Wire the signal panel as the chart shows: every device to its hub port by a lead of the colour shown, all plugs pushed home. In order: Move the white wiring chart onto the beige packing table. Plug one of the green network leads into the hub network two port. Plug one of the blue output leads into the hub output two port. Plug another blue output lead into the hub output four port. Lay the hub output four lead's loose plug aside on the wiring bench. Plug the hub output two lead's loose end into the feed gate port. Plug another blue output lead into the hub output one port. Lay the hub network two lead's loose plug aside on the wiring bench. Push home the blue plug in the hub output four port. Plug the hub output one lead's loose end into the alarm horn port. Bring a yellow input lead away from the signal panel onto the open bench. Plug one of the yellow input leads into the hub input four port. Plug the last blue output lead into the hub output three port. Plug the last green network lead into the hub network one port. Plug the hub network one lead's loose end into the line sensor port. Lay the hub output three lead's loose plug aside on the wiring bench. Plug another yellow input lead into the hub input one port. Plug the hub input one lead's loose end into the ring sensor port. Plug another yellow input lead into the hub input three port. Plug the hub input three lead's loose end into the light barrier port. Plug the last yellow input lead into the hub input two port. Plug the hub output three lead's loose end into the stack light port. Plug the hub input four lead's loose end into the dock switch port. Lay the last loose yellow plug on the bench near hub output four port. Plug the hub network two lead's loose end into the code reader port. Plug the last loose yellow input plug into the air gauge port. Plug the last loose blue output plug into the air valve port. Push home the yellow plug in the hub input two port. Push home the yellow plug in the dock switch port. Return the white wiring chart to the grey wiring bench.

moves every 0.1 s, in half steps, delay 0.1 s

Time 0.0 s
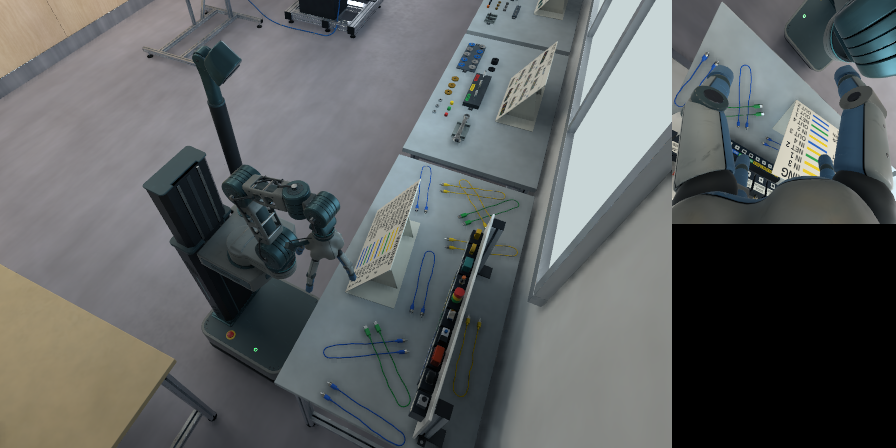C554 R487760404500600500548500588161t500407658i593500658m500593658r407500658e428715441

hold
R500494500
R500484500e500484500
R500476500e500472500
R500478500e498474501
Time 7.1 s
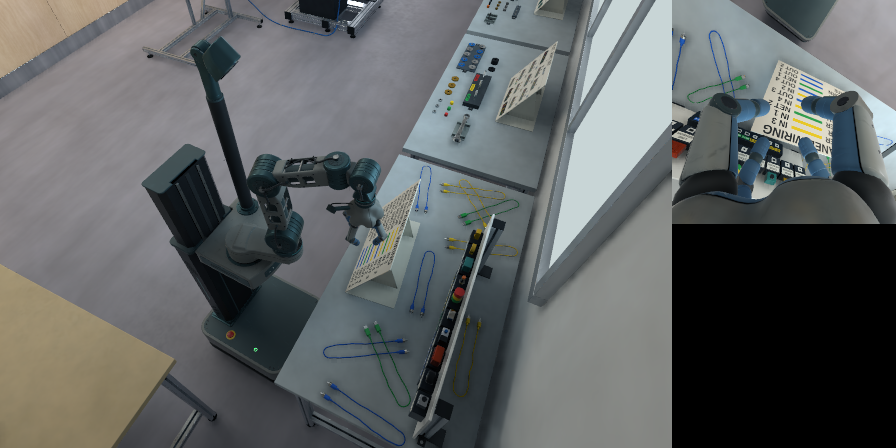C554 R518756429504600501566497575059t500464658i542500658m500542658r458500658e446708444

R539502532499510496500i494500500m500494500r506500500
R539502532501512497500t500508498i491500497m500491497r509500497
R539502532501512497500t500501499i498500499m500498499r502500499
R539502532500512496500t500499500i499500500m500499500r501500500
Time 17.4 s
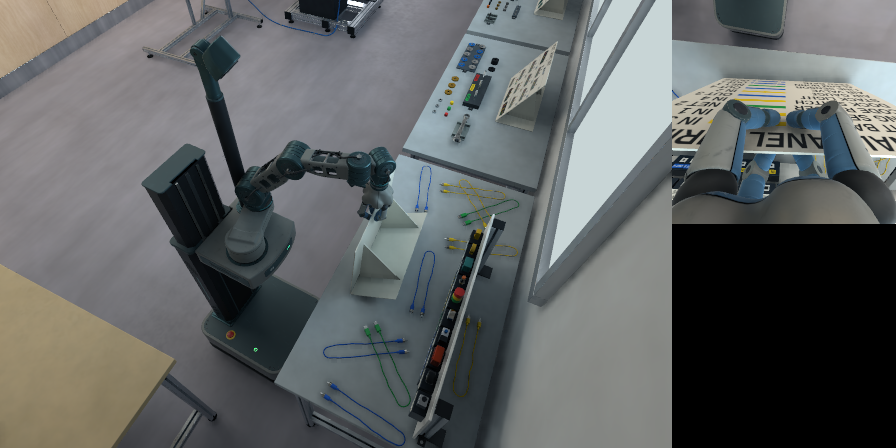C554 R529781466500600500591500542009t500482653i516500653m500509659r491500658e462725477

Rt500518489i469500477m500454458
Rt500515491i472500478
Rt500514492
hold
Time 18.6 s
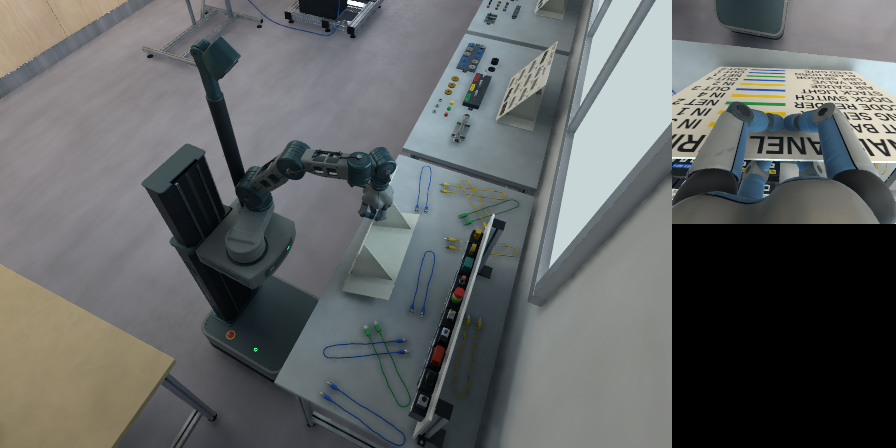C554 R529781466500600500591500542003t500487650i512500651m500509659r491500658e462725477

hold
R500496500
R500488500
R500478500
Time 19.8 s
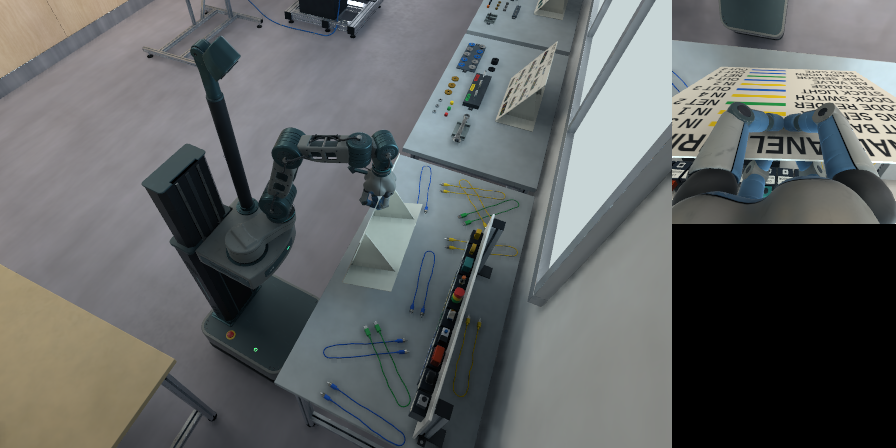C554 R529765466500600499591500542003t500488651i512500651m500509659r491500658e460710475

hold
hold
hold
hold
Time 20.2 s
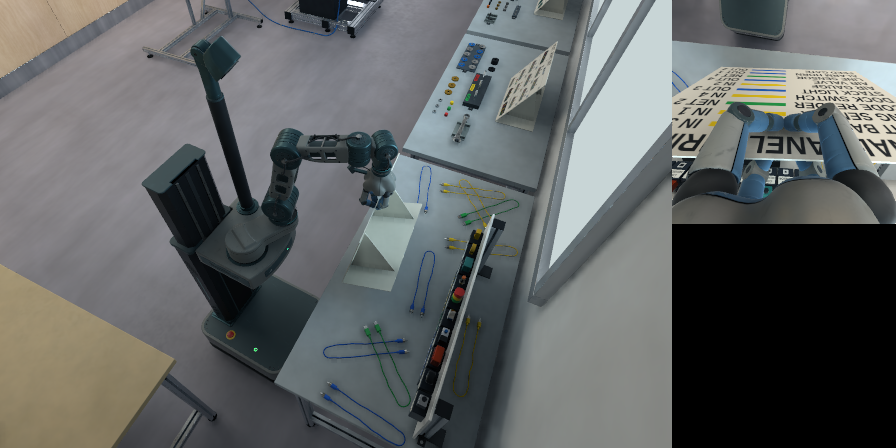C554 R529765466500600499591501542003t500487651i512500651m500509659r491500658e459709473

Rt500510495i474501481r547500454
R500500500
hold
R500500500i474501481m501452453
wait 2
R476498473500506500500e486500508
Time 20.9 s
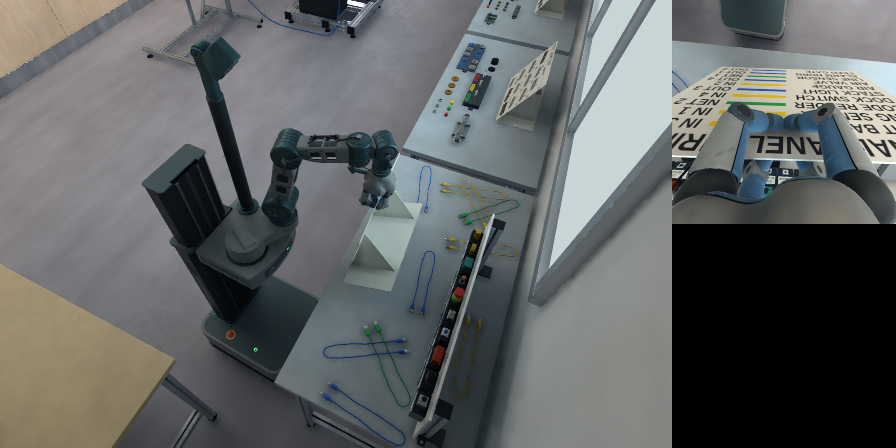C554 R529765466500600500591500542003t500487651i512500651m500509659r492500658e459709473

R454496443500512500500t500509496i475501482r547501453e469498508
R444496419499516498500e470498499
R450496406500518500500e479500491
R452496401500518500500i475501482m501452452r547501452e487498484
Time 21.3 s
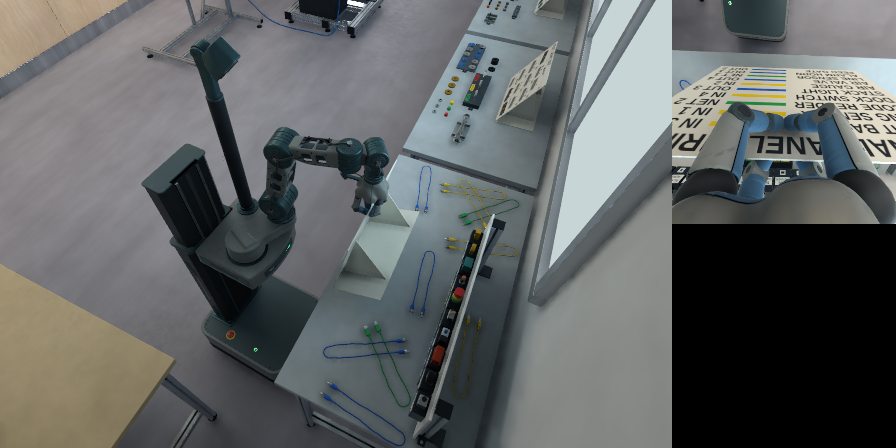C554 R522765455501600500593500536003t500487651i512500651m500509659r491500658e454709474

R451494399500518500500t500512493i472501477m500455458r545500459e491498478
R451496399501518502500t500510494i473501479m500453455r546500456e498502473
R454498400501516502500e500502474
R452496401500516500500e503500469
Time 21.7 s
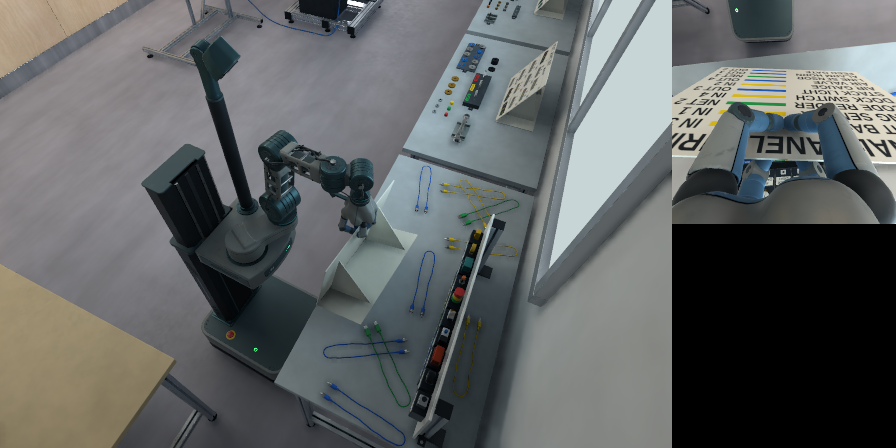C554 R511764434501600500597499523003t500487651i512500651m500509659r491500658e452708469

R448494402498518501500e506500465
R446494403499518503500t500510495i474501480r546500455
R445496406501518502500
R443496406500518500500
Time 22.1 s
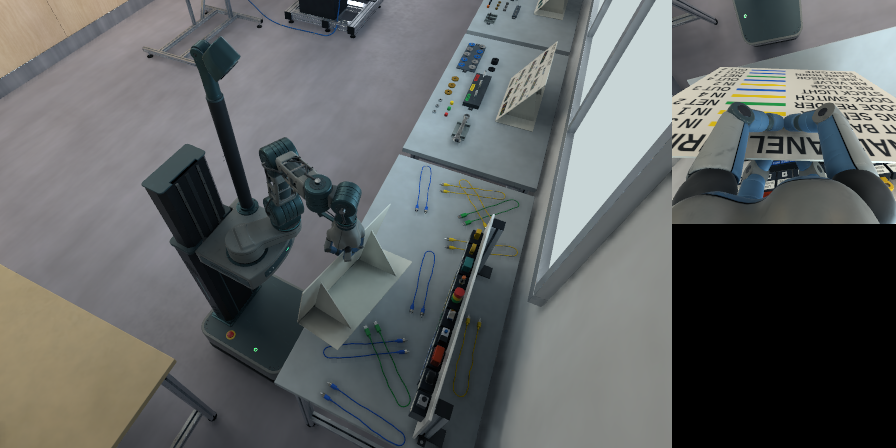C554 R500764413500600500599500511003t500487651i512500651m500509659r492500658e453708462

R441496405500518500500
R439496410500516500500
R436496414500518500500
R430494416500518500500t500509496i474501481m500453454
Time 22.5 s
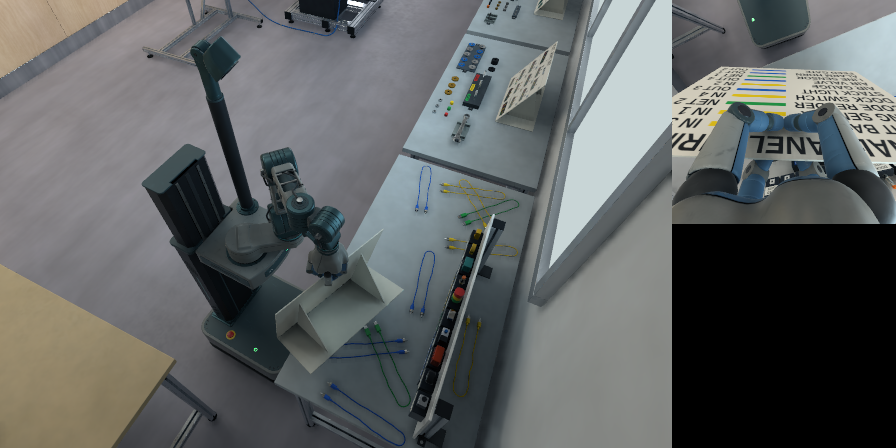C554 R488764393500600500600500498003t500487651i512500651m500509659r491500658e454708452

R426494417500518500500
R423496421500520500500
R420496424500520500500i474501481m500452453r547500454
R417496427499520498500
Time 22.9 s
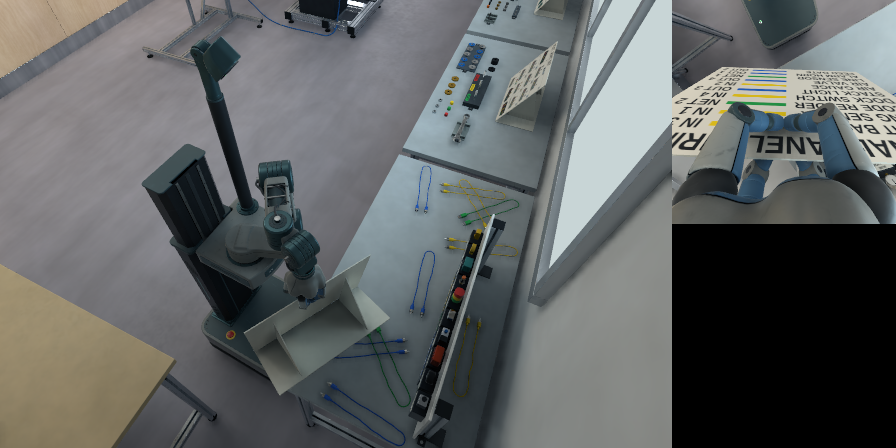C554 R472764375500600500599500484003t500487651i512500651m500509659r491500658e452708441

R415496433499520498500
R411496439500520500500
R408496442500520500500
R404498448500520500500
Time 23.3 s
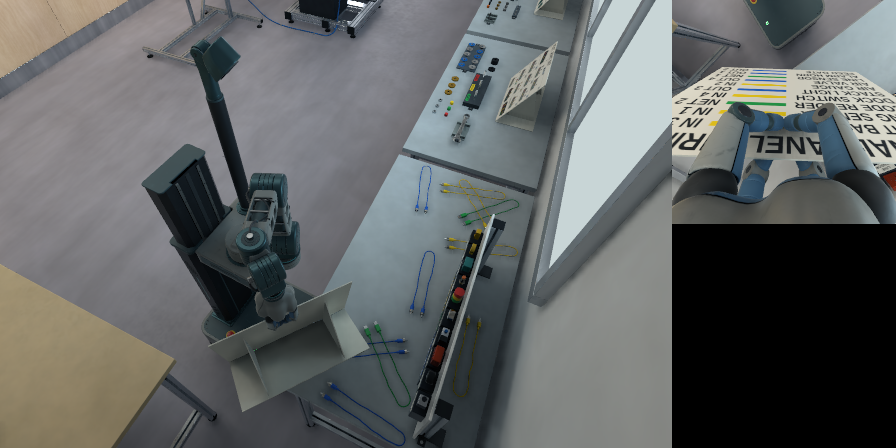C554 R454764360500600500595500469003t500487652i512500651m500509659r491500658e448708429

R402498453500520500500t500508496i475501481m500452452r547500453
R398498459498520501500i475501482
R397496463498520501500
R396498470500520500500
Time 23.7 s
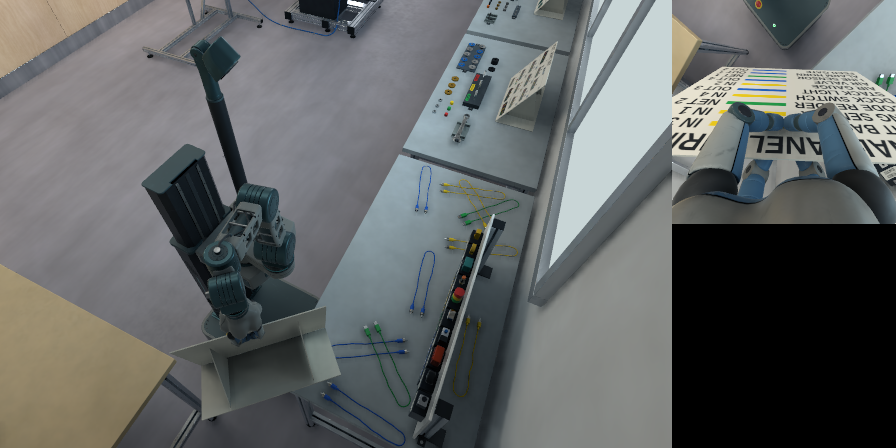C554 R432764350500600500590500456003t500487651i512500651m500509659r492500658e441708419

R393498476500520500500
R392498483500520500500
R392498489498520501500
R392500493498520501500t500507497i475501482m500452451r547500452
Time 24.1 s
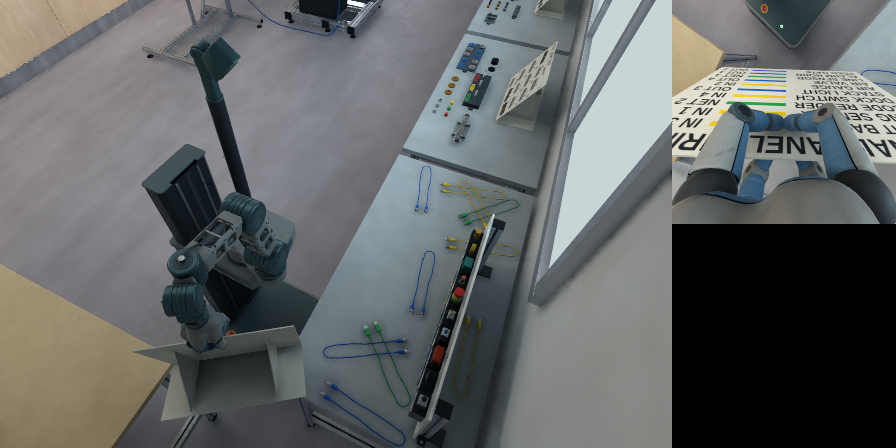C554 R409765345500600501582500443003t500487651i512500651m500509659r492500658e432709410

R391500496500520500500e441502470
R390500501500518500500t500511493i471501475m500455458r545500458e437502471
R388502506500518500500t500508495i474501480m500452453r547500454
R393502512498518501500t500508496i474501481
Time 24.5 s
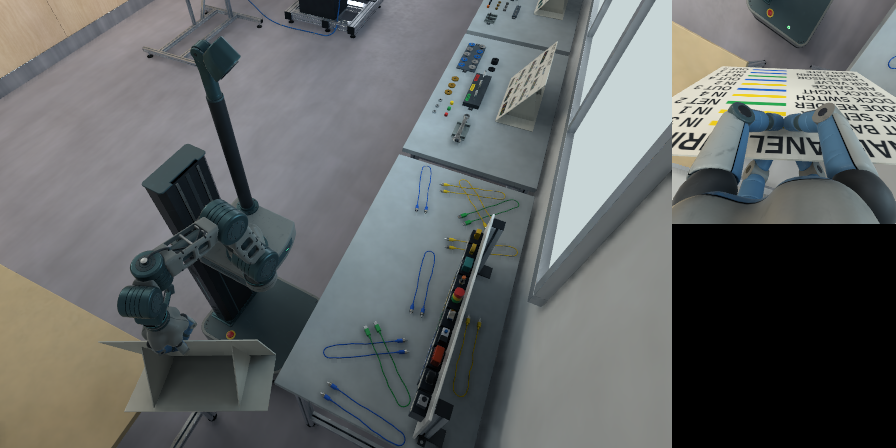C554 R386765344500600500573500432003t500487651i512500651m500509659r491500658e420709404

R394502514498518501500t500509496i473501479m500452451r545500459
R391502518500518500500t500508496i474501480m500452452r547500454
R392502519500518500500t500509495i473501479m500451450r545500458
R392502521500518500500i473501479
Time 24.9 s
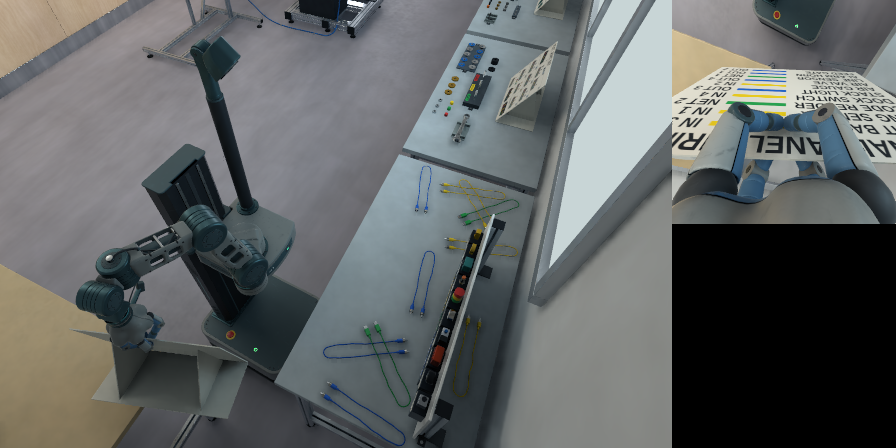C554 R362766347500600500563500422003t500487651i512500651m500509659r491500658e407710400

R396504524500518500500t500509496i473501479r545500459
R394506525498518501500i473501480
R394506527498518501500t500508496i473501480
R394508527500518500500i473501479m500451449
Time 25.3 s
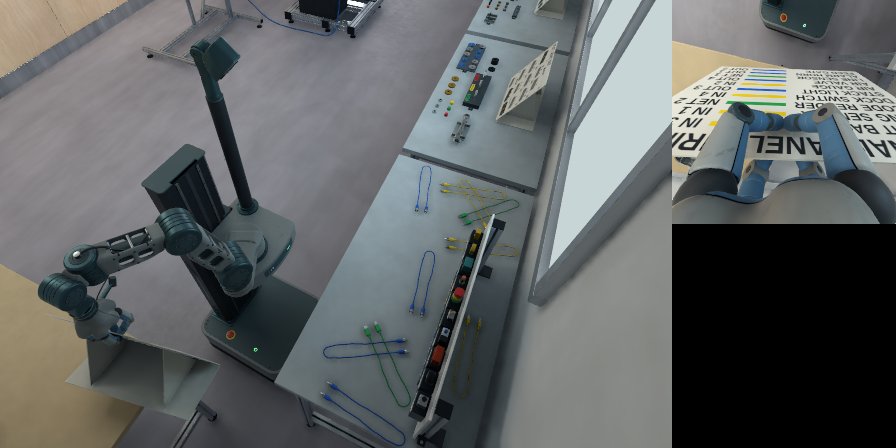C554 R339768352500600500552500415003t500487652i512500651m500509659r491500658e391711398

R395510522500518500500i473501479
R404512512498516501500i473501480
R417516503498514501500i473501480
R450528498i473501479e460530481
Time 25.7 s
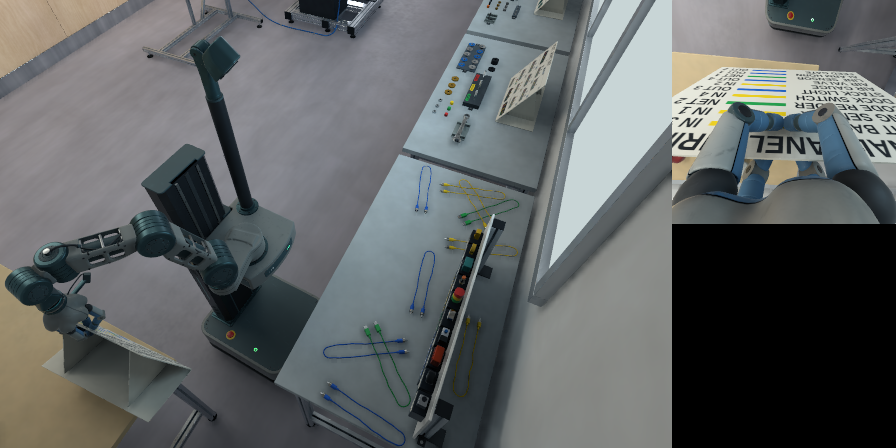C554 R317770356500600501540500409003t500487652i512500651m500509659r491500658e373714398

R484538498498504501500i473502479m500451448e492546473
R506540500i473502479
R505534502i473502480
R495528498500500500500i473502480
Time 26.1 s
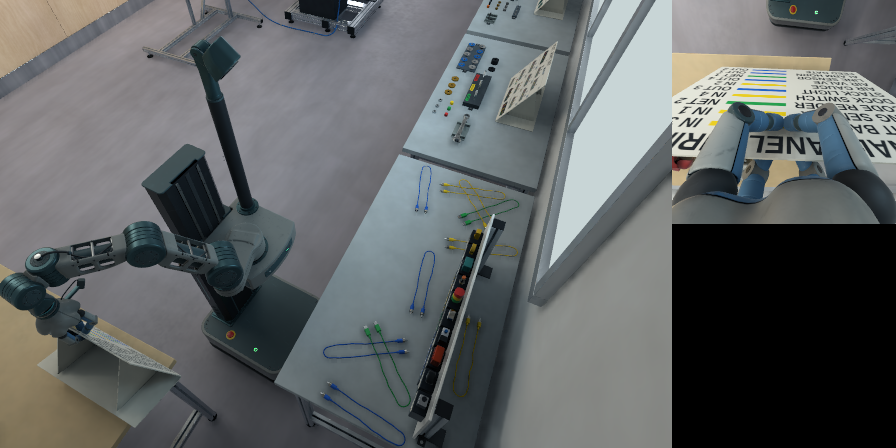C554 R311778356500600500537500407003t500487651i512500651m500509658r491500658e368721394

R493520483i473502480
R488514470i473502480
R481514458i473502480m500450447
R476518449t500504498i484501490m500467475r528500480
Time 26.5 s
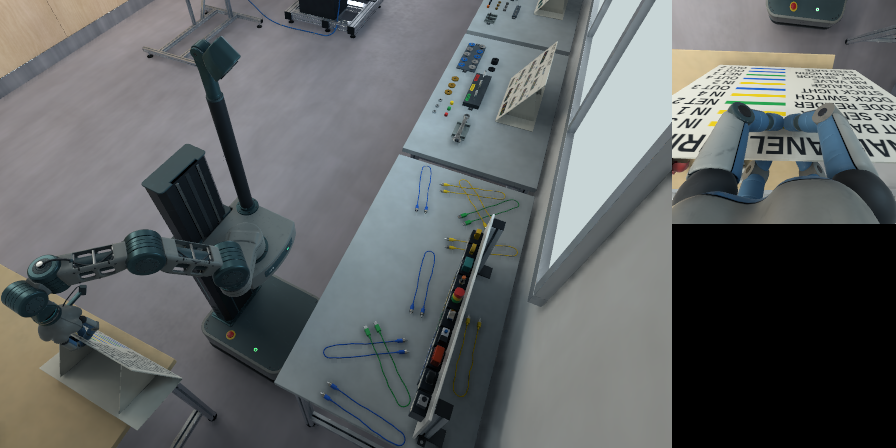C554 R309783353500600500537500407003t500487651i512500651m500509659r491500658e366726391

R476520449t500501500i498500499m500496498r503500498
R480520454t500498500i502500500m500502499r498500499
R482518460t500496500i504500500m500503499r497500499
R486514469t500488502i512500502m500511498r488500498
